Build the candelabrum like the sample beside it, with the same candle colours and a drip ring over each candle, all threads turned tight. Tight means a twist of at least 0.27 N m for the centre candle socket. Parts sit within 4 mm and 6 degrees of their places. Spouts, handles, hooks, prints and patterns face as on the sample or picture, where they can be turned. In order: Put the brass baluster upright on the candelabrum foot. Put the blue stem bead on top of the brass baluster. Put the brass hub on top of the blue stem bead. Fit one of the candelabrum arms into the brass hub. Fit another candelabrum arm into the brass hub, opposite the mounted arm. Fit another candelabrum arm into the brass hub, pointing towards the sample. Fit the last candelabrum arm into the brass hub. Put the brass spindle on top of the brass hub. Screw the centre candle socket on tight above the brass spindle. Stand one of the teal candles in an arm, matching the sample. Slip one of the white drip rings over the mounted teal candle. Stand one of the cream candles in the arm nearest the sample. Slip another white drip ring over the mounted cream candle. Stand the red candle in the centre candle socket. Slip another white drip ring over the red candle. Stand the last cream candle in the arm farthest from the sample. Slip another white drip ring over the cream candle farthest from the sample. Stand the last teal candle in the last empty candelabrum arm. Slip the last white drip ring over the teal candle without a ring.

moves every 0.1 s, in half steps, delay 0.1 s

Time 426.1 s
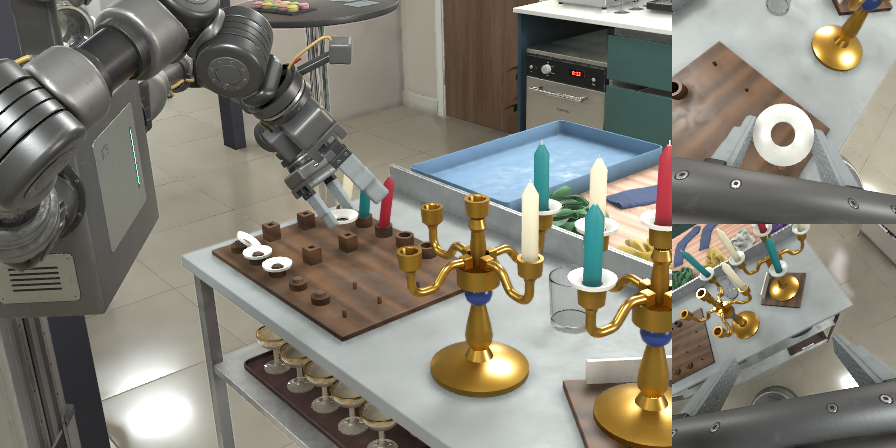C523 R502594507556578528535508407110e427555440 L494673671554580472454500411065e418605737

L571418453e592462468
L569418453e589456465
L567418454e584452459
L567418452e579452456
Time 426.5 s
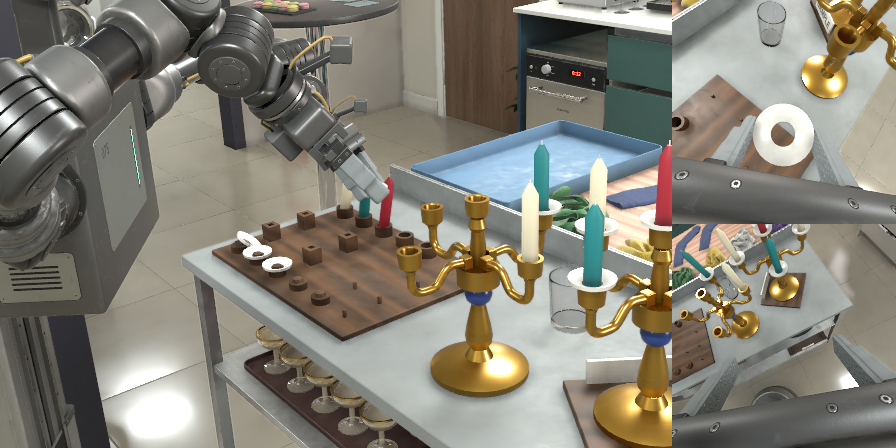C523 R502594507556578528535508407110e427555440 L509656662554580472454500411065e437598731

L571420449
L568426444e575446442
L568430435e569444440
L567436427e570446430
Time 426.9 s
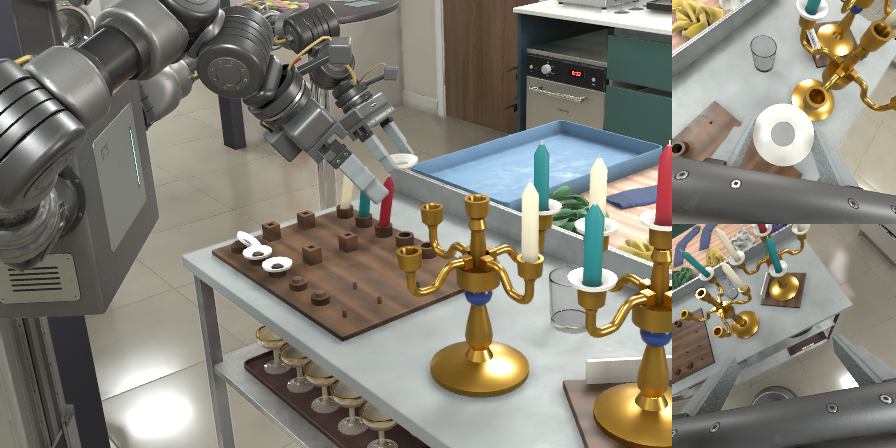C523 R502594507556578528535508407110e427555440 L523640651553580472454500411065e453588721

L562446421
L558454414
L556460407
L554468402
